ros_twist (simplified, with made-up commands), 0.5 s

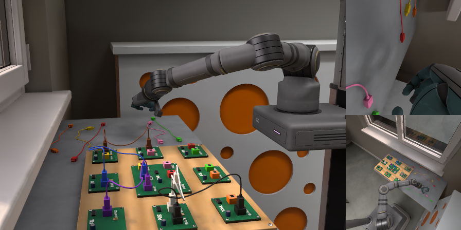R 536 -157 859, -37 -70 -60, 87 -49 3, 12, tips 14 22 91, 14 57 92, 5 37 62. Base. Camera 660 1149 1133, -16 -96 -22, -99 16 -1

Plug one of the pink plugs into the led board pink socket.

twist: {linear: {x: -0.001, y: 0.001, z: -0.040}, angular: {x: 0.00, y: 0.00, z: 0.00}}
gripper: {position: 0.013}
thumb: {thumb_x: 0.000, thumb_y: 0.000, thumb_z: 0.000}
index: {index_x: 0.000, index_y: 0.000, index_z: 0.000}
middle: {middle_x: 0.000, middle_y: 0.000, middle_z: 0.000}
cmd_vel: {linear: {x: 0.000, y: 0.000}, angular: {z: 0.000}}
